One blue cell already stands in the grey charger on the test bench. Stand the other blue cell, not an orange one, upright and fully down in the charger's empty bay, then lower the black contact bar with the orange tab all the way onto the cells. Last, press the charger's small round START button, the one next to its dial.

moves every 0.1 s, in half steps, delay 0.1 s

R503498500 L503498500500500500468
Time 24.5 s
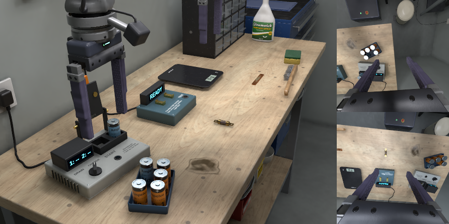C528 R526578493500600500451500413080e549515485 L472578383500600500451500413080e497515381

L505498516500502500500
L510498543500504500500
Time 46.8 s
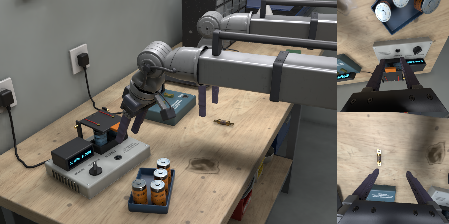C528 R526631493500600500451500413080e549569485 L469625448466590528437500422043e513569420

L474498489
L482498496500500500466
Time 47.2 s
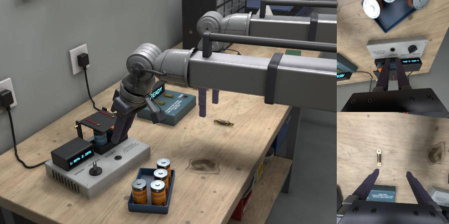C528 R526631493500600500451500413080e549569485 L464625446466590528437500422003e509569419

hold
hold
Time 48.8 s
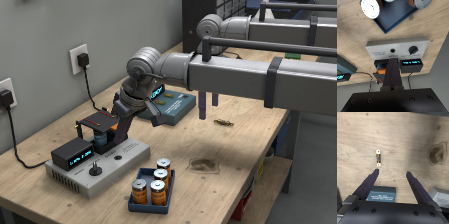C528 R526636493500600500451500413080e549574485 L465630447466590528437500422000e509574419

R502540499e500542500 L501540502e501542502
R500524500e500526500 L502522499e503526500
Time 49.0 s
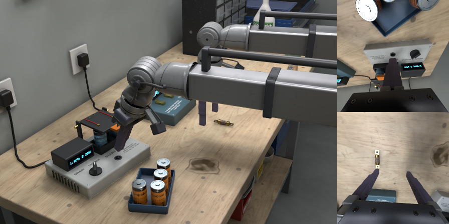C528 R526641493500600500451500413080e549579485 L465635447466590528437500422000e509579420

L502506499
hold
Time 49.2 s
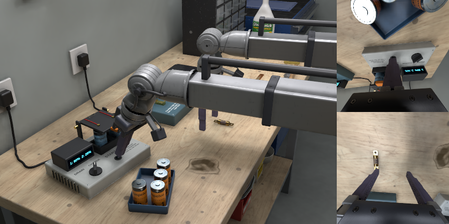C528 R525643493500600500451500413080e549580485 L465637447466590528437500422000e509580419

hold
hold
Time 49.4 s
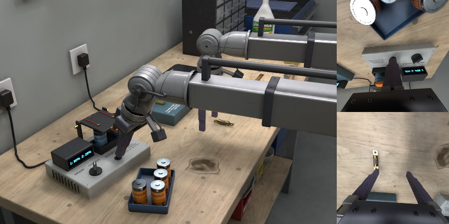C528 R525643493500600500451500413080e549580485 L465637447466590528437500422000e509580419

L500498500
L493502508495498496500
L487508513492498493500
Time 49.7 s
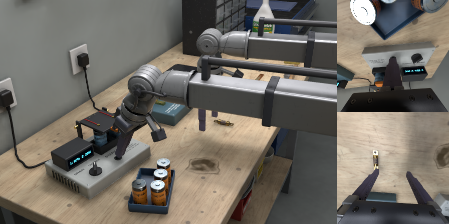C528 R525643493500600500451500413080e549580485 L464637447466590528437500422000e508580420

L487510513490500490500
L494508505493500490500
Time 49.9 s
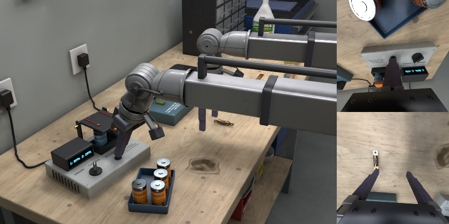C528 R525643493500600500451500413080e549580485 L463638448469592524438500422000e504580424

L498506501494500492500
L502504499495500494500
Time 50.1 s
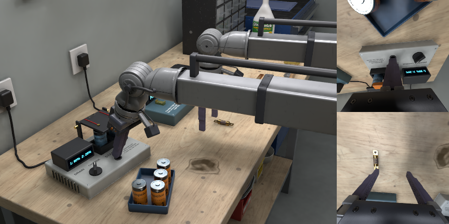C528 R525643493500600500451500413080e549580485 L462639449472593522438500422000e502580425

hold
hold
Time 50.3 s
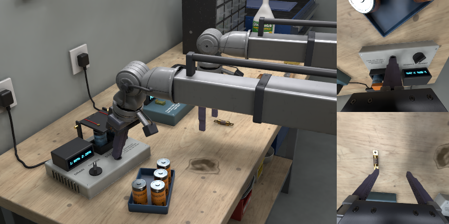C528 R526643493500600500451500413080e549580485 L462639449474594521438500422000e501580426

hold
L502492499505500506500
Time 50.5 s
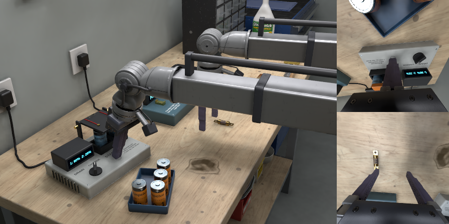C528 R526643493500600500451500413080e549580485 L462639449474594520438500422000e501580426

L505484496511500514540
L516470488518500524540
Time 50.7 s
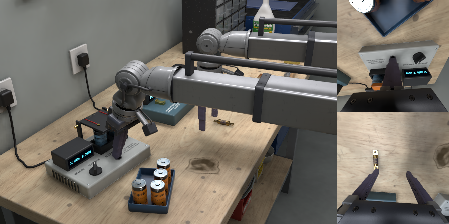C528 R525643493500600500451500413080e549580485 L462639449472593522438500422000e504580424

L526460478525500529540
L539452468527500532540
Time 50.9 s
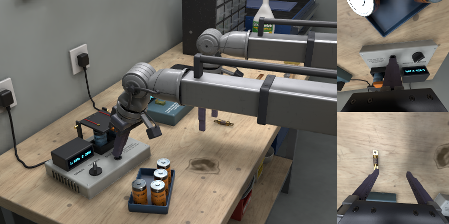C528 R525643493500600500451500413080e549580485 L464636447464589528438499422004e512580418

L543446464526500531540
L550446460525500529540
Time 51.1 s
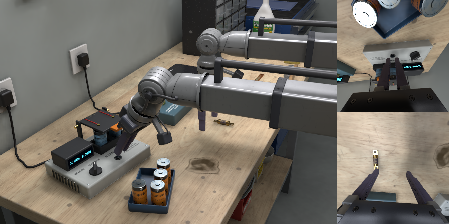C528 R525643493500600500451500413080e549580485 L468631444454581536438500422022e522580410

L551448458522500526540
L548456464516500521540
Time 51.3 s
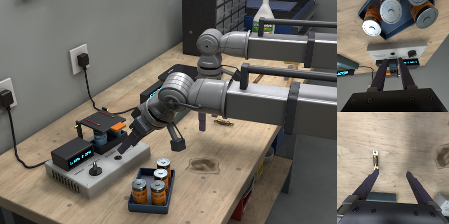C528 R526643493500600500451500413080e549580485 L473626440447573543438500422040e532580403

L540464470512500516536
L525476481508500511500
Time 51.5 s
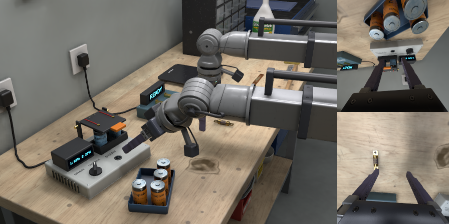C528 R526643493500600500451500413080e549580485 L478622437442567546438500422058e539580398

L513484487
L506492495
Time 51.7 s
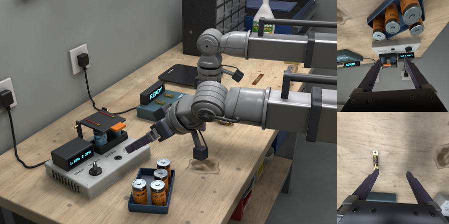C528 R526643493500600500451500413080e549580485 L480620435439563548438500422076e542580396

L502496499500500500500
L500498500500500500500
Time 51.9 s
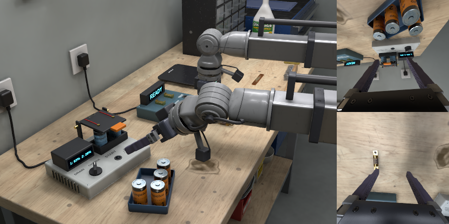C528 R525643493500600500451500413080e549580485 L480620434439563548438500422080e542580396

hold
L503498500
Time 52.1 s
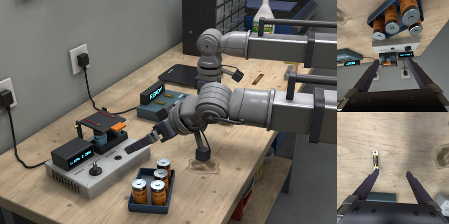C528 R525643493500600500451500413080e549580485 L480620434439563548438500422080e542580396

hold
hold
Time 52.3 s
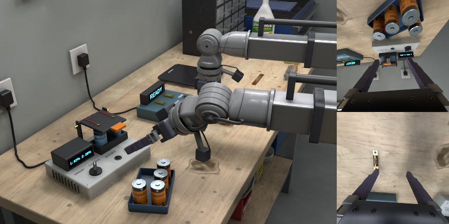C528 R525643493500600500451500413080e549580485 L480620434439563548438500422080e542580396

hold
hold
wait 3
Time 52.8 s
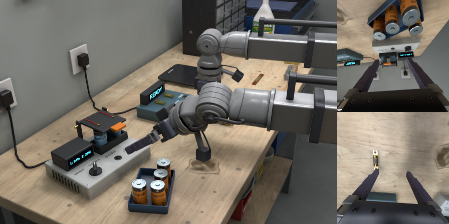C528 R526643493500600500451500413080e549580485 L480620434439563548438500422080e542580396

hold
hold
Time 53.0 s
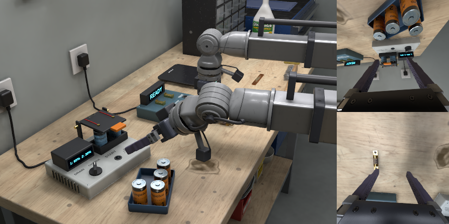C528 R525643493500600500451500413080e549580485 L480620434439563548438500422080e542580396

hold
hold
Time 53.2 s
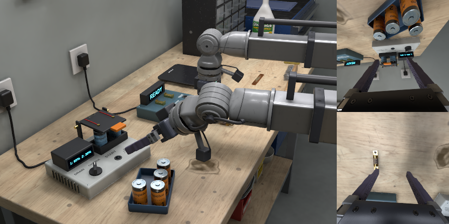C528 R526643493500600500451500413080e549580485 L480620434439563548438500422080e542580396

hold
hold
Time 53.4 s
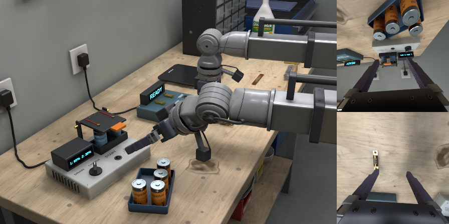C528 R526643493500600500451500413080e549580485 L480620434439563548438500422080e542580396

done
